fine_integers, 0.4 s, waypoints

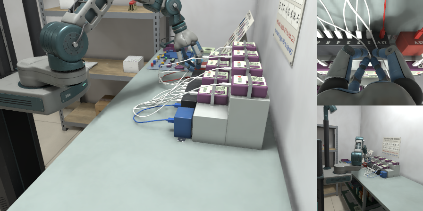R 570 350 911, 42 2 -91, 61 74 30, 16, tips 0 -21 157, 21 0 157, 0 14 158, -14 0 158. Base. Camera 744 -794 1276, -26 86 -44, 96 28 -1
57039,35050,91141,9865,25471,2456,1638,0,-2128,15705,2092,0,15730,0,1410,15751,-1434,0,15781,0,0,0

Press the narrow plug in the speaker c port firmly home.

57095,34982,91059,9936,25421,2455,1555,0,-2126,15741,2024,0,15679,0,1313,15747,-1301,0,15760,-2,0,3
